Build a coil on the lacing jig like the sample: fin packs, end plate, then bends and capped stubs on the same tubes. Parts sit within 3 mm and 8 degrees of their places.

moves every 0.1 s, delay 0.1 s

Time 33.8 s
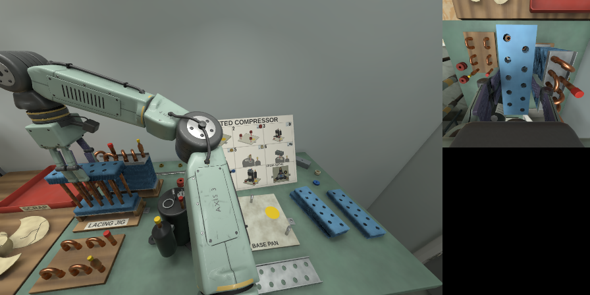C532 R403568328500600500489500599055e486539319 E517533

R500506500
R500507500
R500507500
R500510500
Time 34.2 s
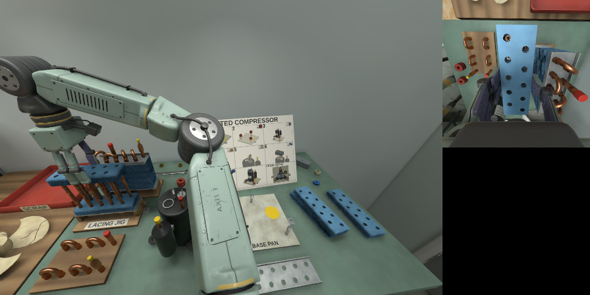C532 R403570328500600500488500599055e487541320 E517533

R500516500
R500527500e507510506
R500536501e508512507
R500540500
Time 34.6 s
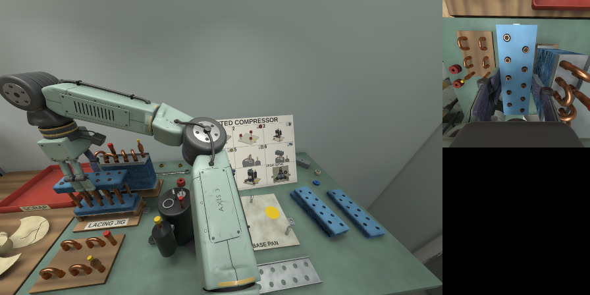C532 R403581328500600500488500599055e490545323 E517533

R500539500
R500534500
R500528500
R500518500
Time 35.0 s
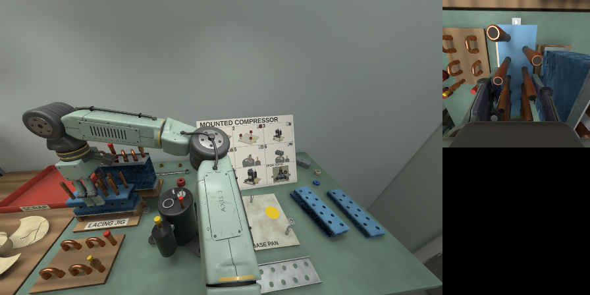C532 R403596328500600500488500599055e492552326 E517533

R500508500e502502501
R500502500e502499500
Re501497499
hold
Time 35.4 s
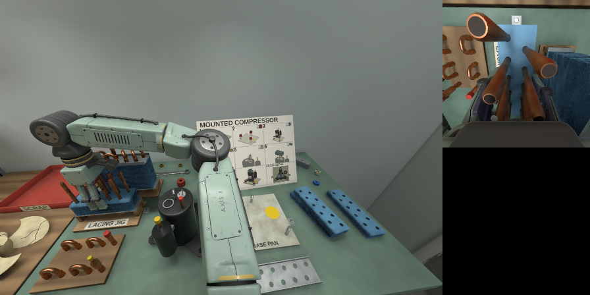C532 R403598328499600500488500599055e492553326 E517533

hold
R500500500500500500511
hold
R500499500
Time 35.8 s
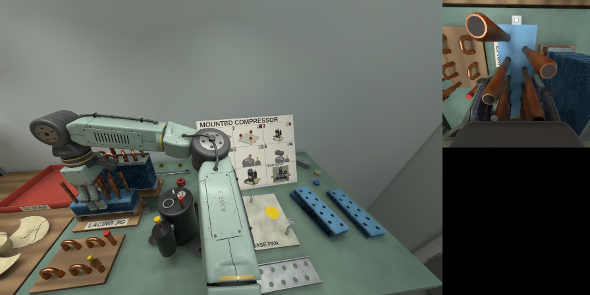C532 R403598328499600500488500599062e492552326 E517533

R500496500
R500487500
R500476500
R500461500
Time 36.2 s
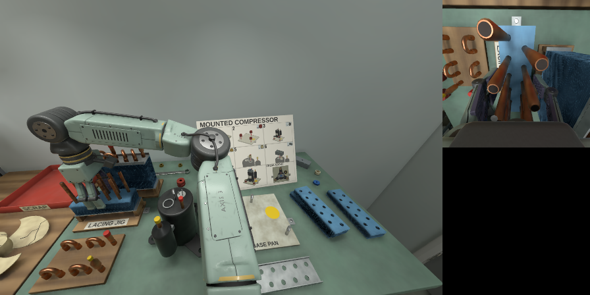C532 R403592328499600500488500599066e492550325 E517533

R500451500e494477489
R501450500e493476488
R503458500e495481490
R512468502e505486494
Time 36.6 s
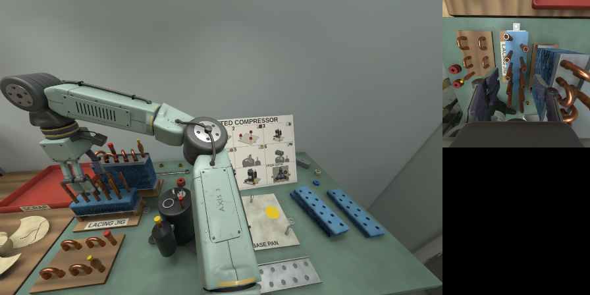C532 R403573328499600500488500599066e489542321 E517533

R524478504e519490498
R539484508e535494501
R549488509e544497502
R555492510e550501501
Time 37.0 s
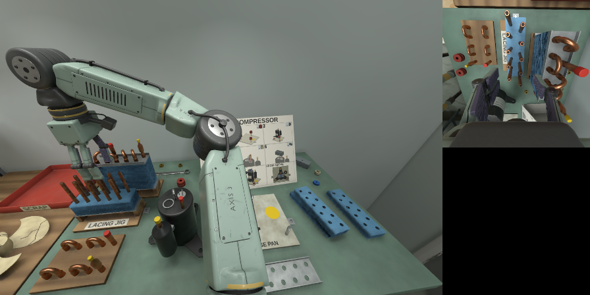C532 R418565330499600500488500599066e502539321 E517533

R556495510e550503499
R556497510e549505497
R556498510e548507495
R557498510e547509493
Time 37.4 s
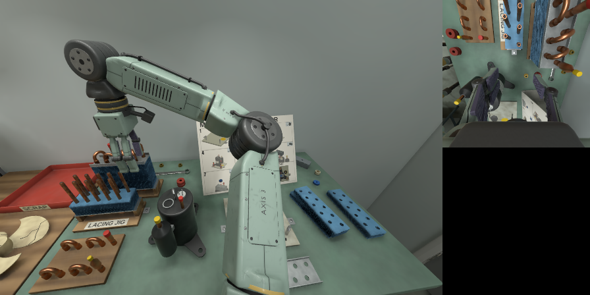C532 R442563335499600500488500599066e523540319 E517533

R556499510e545510491
R557500510e547503484
R557501510e547498478
R556500510e543500476
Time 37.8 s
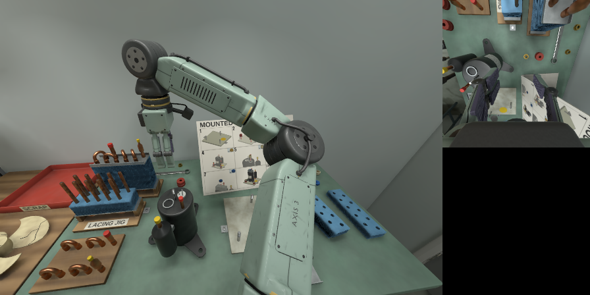C532 R466563339499600500488500599066e543543313 E517533

R556500510e540497472
R557501511e538500472
R556500510e533506477
R556501510e531509478
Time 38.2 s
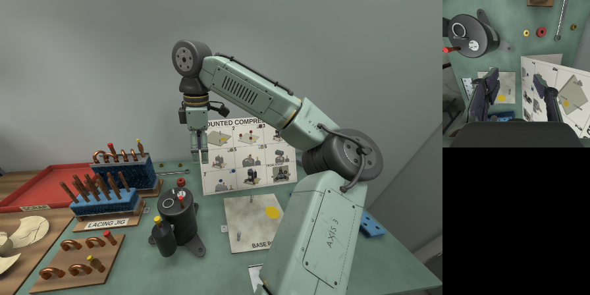C532 R490563343499600500488500599066e559544302 E517533

R555502510e528503474
R556502510e526501472
R556502510e522501473
R555503510e519501475
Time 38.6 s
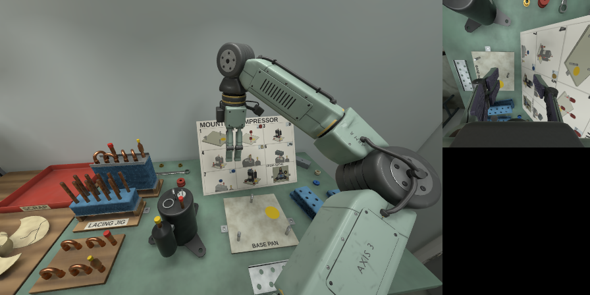C532 R513564347499600500488500599066e570545291 E517533

R555504510e517502476
R556505509e515502479
R556507509500500499506e513500478
R554510510e510495477
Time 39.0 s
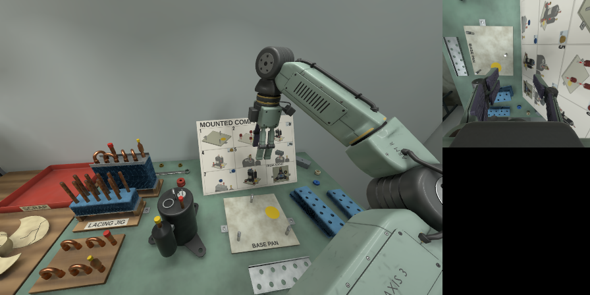C532 R537566351499600499488500599067e577546281 E517533

R552512510e507493479
R543513508e507501486
R533513506e507507492
R518509504
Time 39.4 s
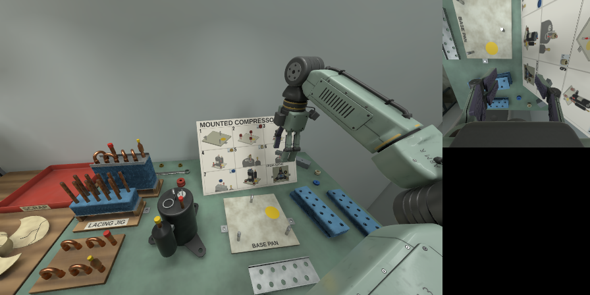C532 R556572354499600499488500599072e580546275 E517533

hold
hold
hold
R500500500
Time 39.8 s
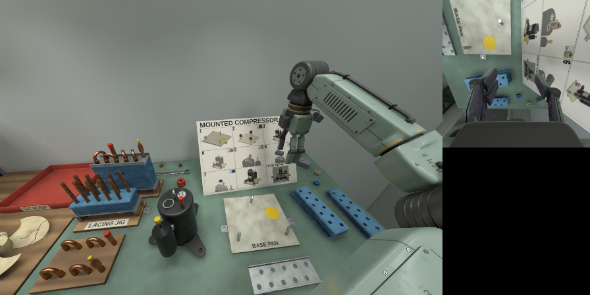C532 R557573355500600500488500599072e580547275 E517533

hold
B496499500
B484498500
B469495500
B455493500
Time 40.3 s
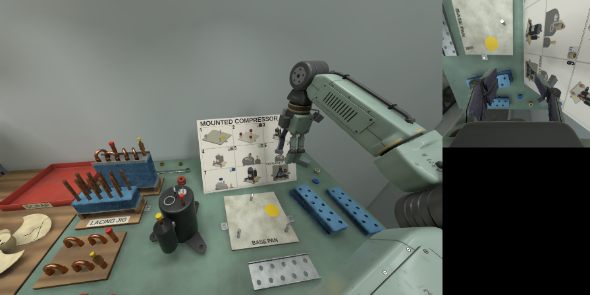C533 R557573354500600499488501599072e580547274 E517533

B446492500
B443492500
B446492500
B456493500
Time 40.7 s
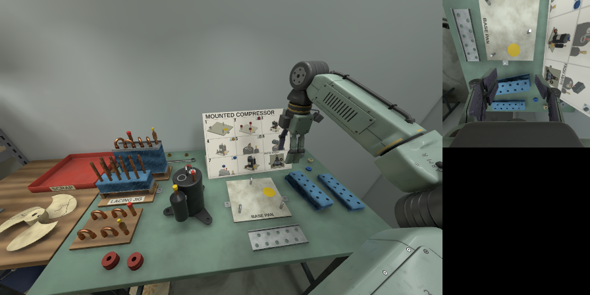C532 R557572355500600500488500599072e581547275 E517532

B470495500
B485498500
hold
hold
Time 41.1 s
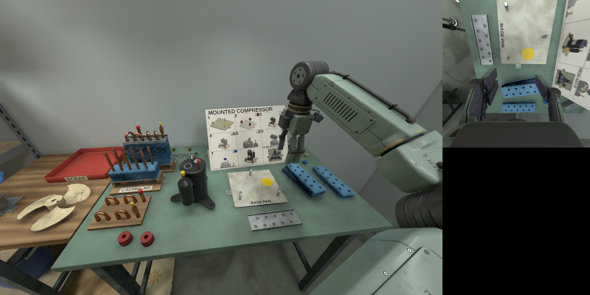C532 R557572355500600500488500599072e581547275 E517532

hold
hold
R500499499
hold
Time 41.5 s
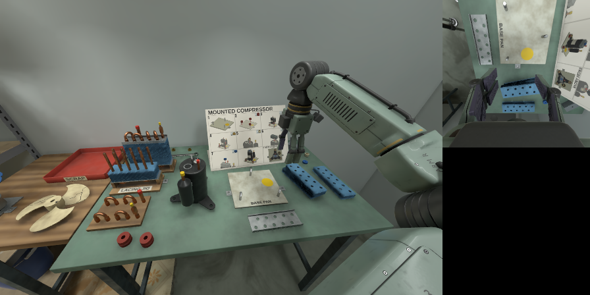C532 R557572354500600500488500599072e581547275 E517533

hold
R504501501500506500500
R508503502500513500500
R512505502500517500500
R514505502500518500500
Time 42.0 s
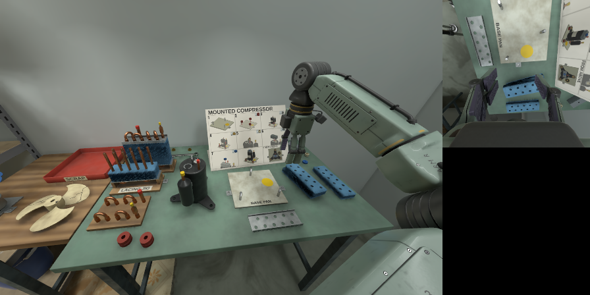C532 R560574355500600500503500600072e581547274 E517533

R517506502500519500500e501498495
R519507503500518500500
R524508504500518500500
R529510506500518500500
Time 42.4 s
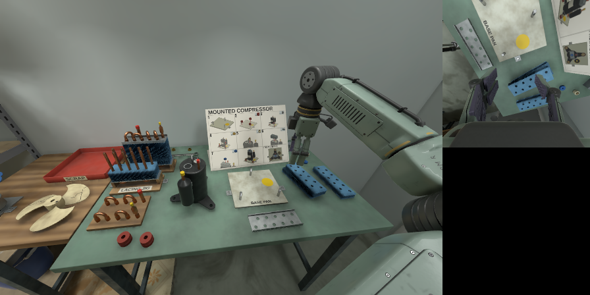C532 R568576356499600500530501595072e582547273 E517533

R534512506500518500500
R539514507500519499500e502504500
R543516508500518499500e501504502
R546516508501518499500e501506505
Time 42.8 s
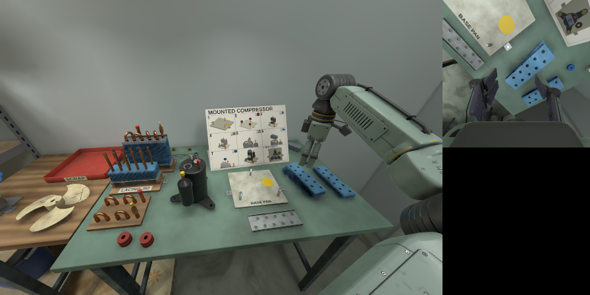C532 R587583360499600499557501582072e582549274 E517533

R549517508501518499500e500509509
R547517508500518499500e498510513
R544516508500518499500e496508516
R541515508500519499500e494507517
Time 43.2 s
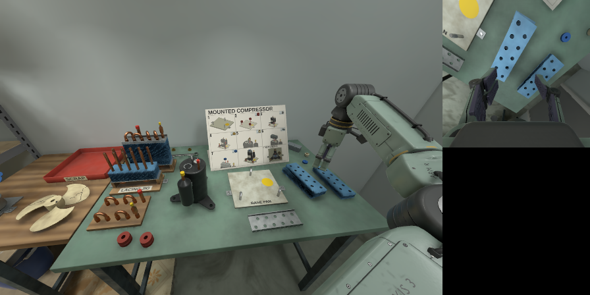C532 R604589362499600499574501567072e581553279 E517533

R536513507501519499500
R530512506501518499500
R526511505500518499500
R521511504500518499500
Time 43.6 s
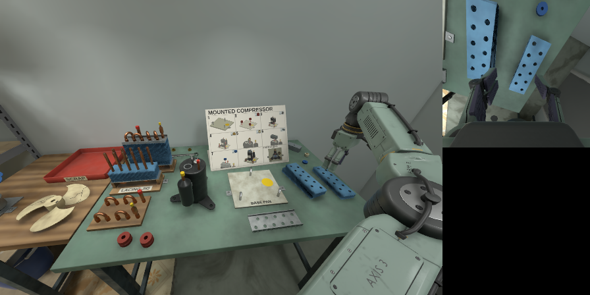C532 R618595365499600499591501541072e578557287 E517533

R516514504500518499500
R512517503501517499500
R507519502501515500500
R504519501500512500500
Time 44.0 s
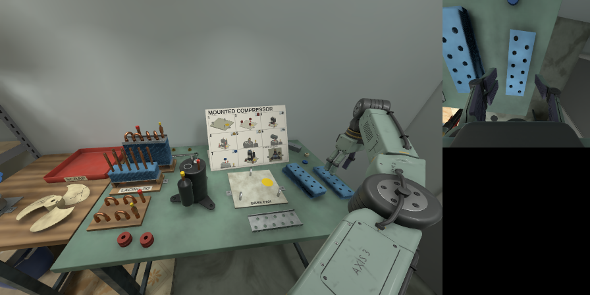C532 R623603366499600500598501519072e577561290 E517533

R501514501
R500507501500502500500
hold
hold
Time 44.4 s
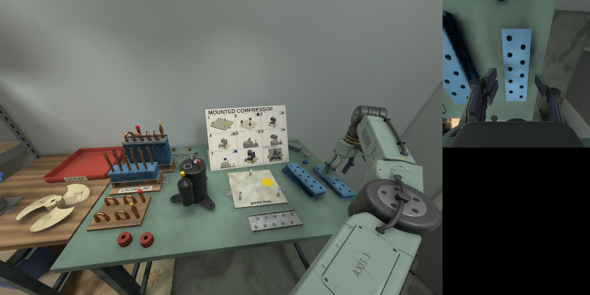C532 R623605366499600500599501515072e578563290 E517533

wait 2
R499511500
R499521500500499499500e507507491
R500525499e508507491
R500519499500500500479
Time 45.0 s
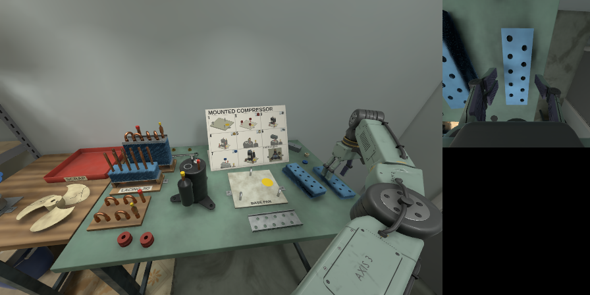C532 R623611366500600500599500516072e580565287 E517533

R500512500
R501507500
hold
hold
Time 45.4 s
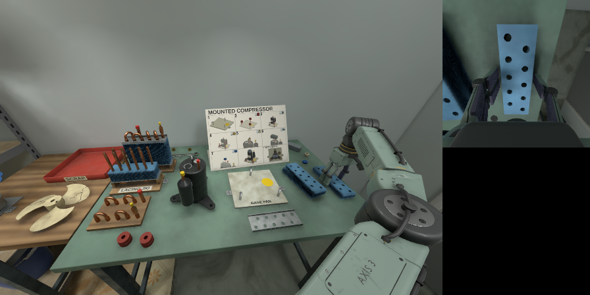C532 R623616366500600500599500516058e581566287 E517533

hold
hold
R500499500500500500494
hold
hold
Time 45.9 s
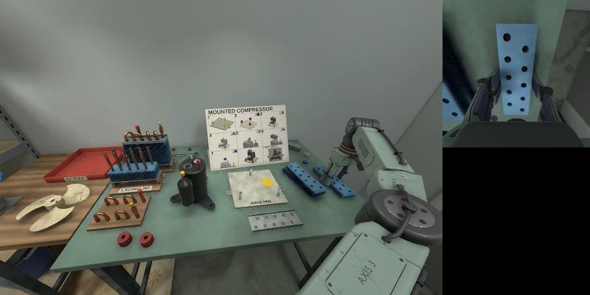C532 R623615366500600500599500515055e581566287 E517533

hold
R498489500500502500500
R495477500500504500500
R485465500500507500500
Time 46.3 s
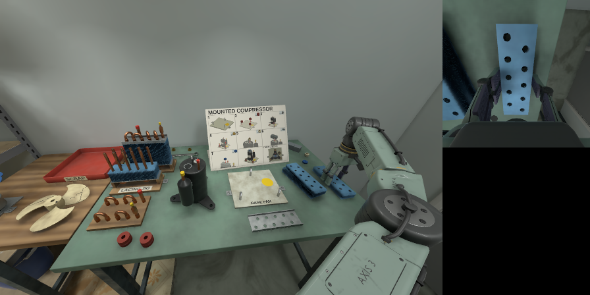C533 R622612366500600500599500514055e580564287 E517533

R474460500500510500500
R465459500500511500500
R460462500500511501500e498477489
R456466499500511501500e498478490
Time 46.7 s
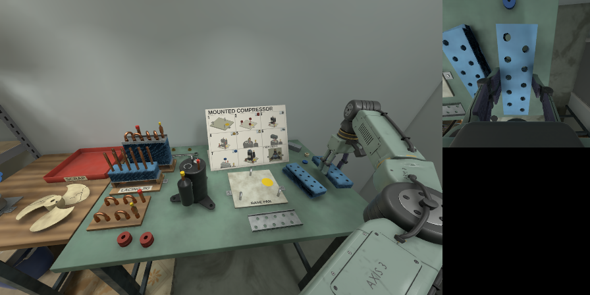C532 R609594366500600501600500498055e580556283 E517533

R453468499500510501500e497480491
R450470500500510501500e496483494
R451472500500510502500e494483497
R450475500500510502500e493484498
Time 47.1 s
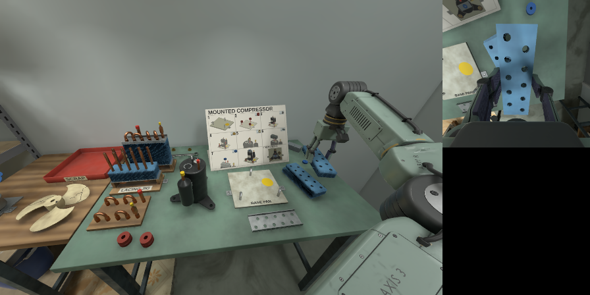C532 R591583366500600501599500484055e579548279 E517533

R449476500500510501500e492484500
R447477500500510501500e491484502
R447478500500510501500e489485504
R446480500500510501500e488485505
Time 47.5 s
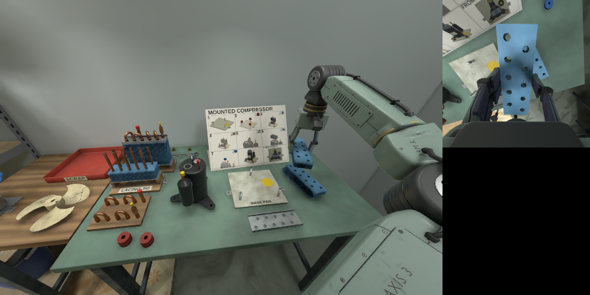C532 R570573366500600501595501470055e575541280 E517533

R447483500500509501500e487485507
R445484500500509501500e486485508
R446486500500510501500e487493512
R446488500500510501500e488498516
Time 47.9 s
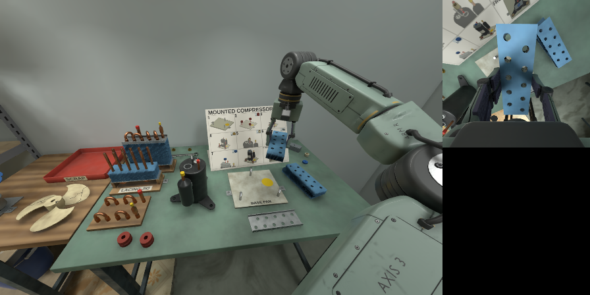C532 R547566366499600502590501457055e569535283 E517533

R444490500500510501500
R445491499500510501500e483497519
R444492499500511501500e482500522
R445495500500511501500e479497521
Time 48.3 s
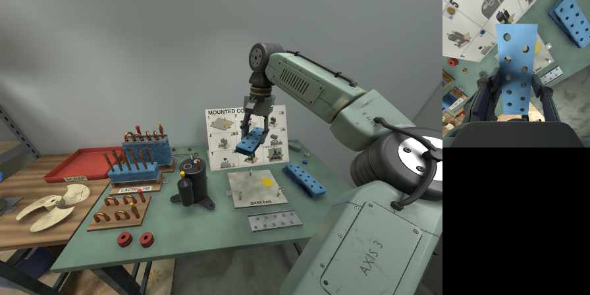C532 R524562365499600502583502444055e563534291 E517533

R443496500500510501500e477498523
R445497500500510500500e476502524
R443497500500510500500e472499523
R443498500500511501500e470496520
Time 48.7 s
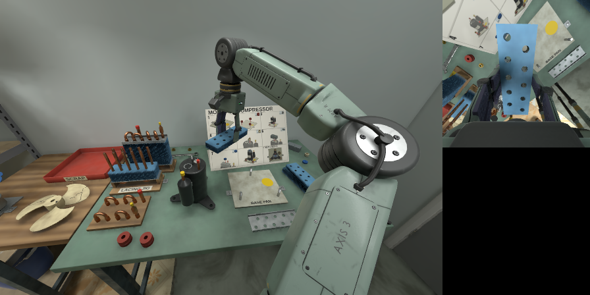C532 R500560365499600502573502432055e552534301 E517533

R444498499500511501500e469502523
R445499499500510501500
R443500500500510501500
R443500500500510500500
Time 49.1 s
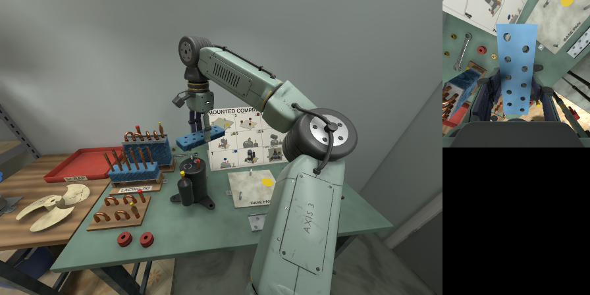C533 R476560365499600501562502421055e537533310 E517533

R444500499500510500500e458504519
R444500499501511501500e457506517
R445501500501511501500e455502512
R444501500500511501500e452499507
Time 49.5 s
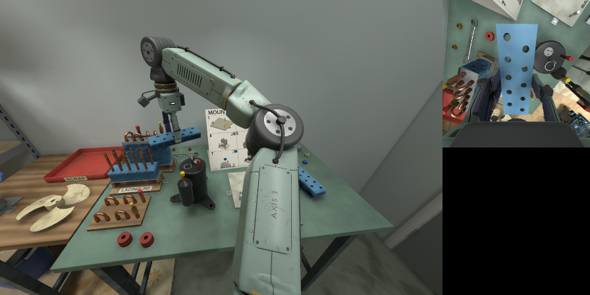C533 R452560365499600502549502413055e518534317 E517533

R444501500500511501500e450499505
R444503500500511500500e448502501
R444504499500512500500e445504499
R445507499500513500500e445507496
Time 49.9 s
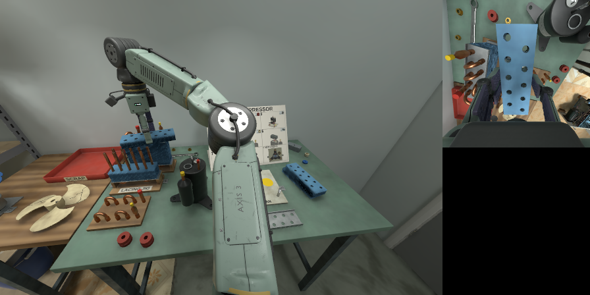C532 R425561365499600501531501405055e495535318 E517533

R449510500500514500500e447510493
R462514501500513500500e459510494
R478515501500510500500
R492511501500506500500
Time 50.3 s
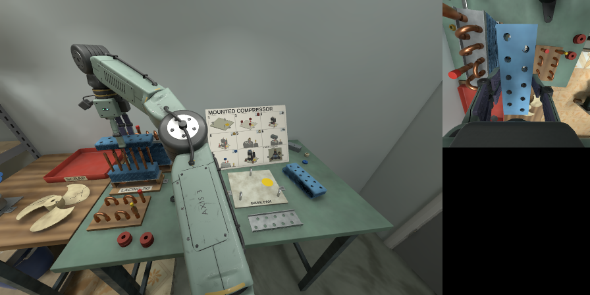C532 R410565365500600500515500401055e478539316 E517533

R498506501
R500502500
hold
R500500500
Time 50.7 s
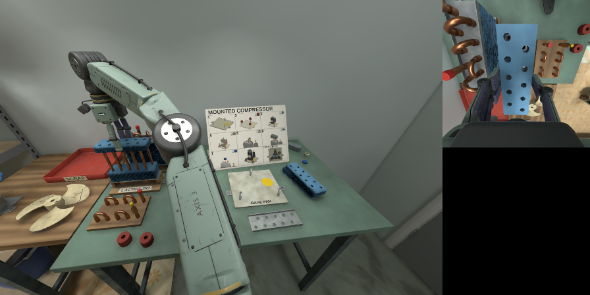C532 R408568365500600500512500401055e477540316 E517533

hold
hold
R500503501
R500505501
R501506501
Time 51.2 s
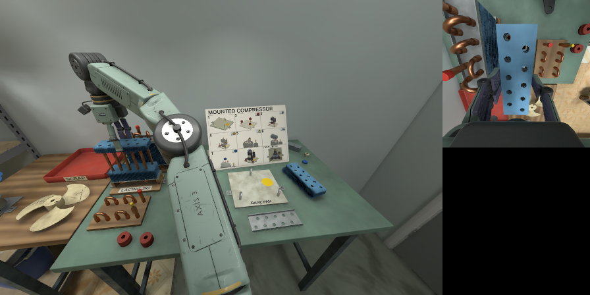C532 R408569365500600500512500401055e478540317 E517533

R501506500
R500507500
R500510500
R500519500
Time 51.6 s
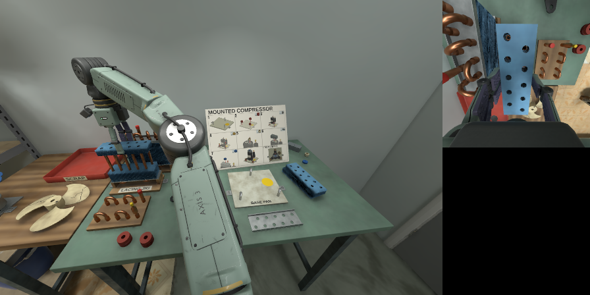C532 R408572365500600500512500401055e479541318 E517533

R500527500
R500533500e513511509
R500533500e512510508
R500529500e510510507
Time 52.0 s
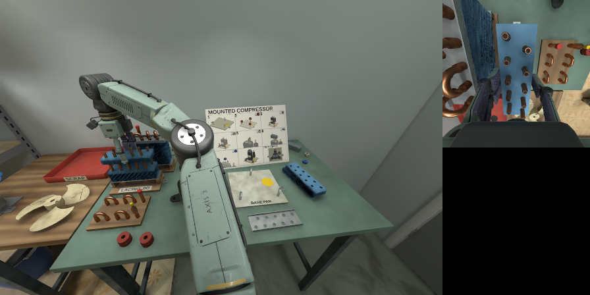C532 R408586365500600500512500401055e485546322 E517533

R500523500e507509506
R500515500
R500507500
R500502500
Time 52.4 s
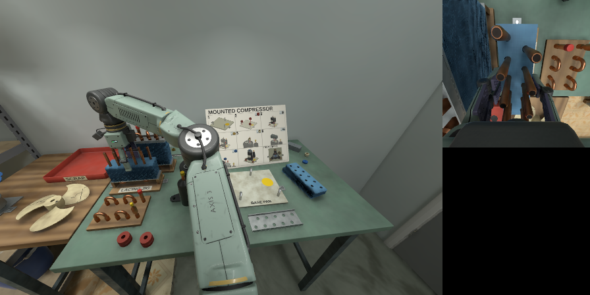C532 R408592365500600500512500401055e487549323 E517533

hold
hold
R500500500500500500511
R500499500
hold
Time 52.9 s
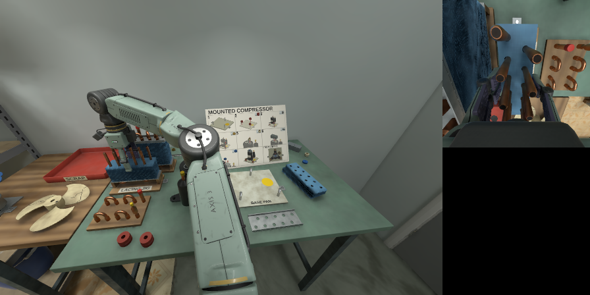C532 R409592365500600500512500401061e487549324 E517533

R500496500
R500487500
R500475500
R500460500
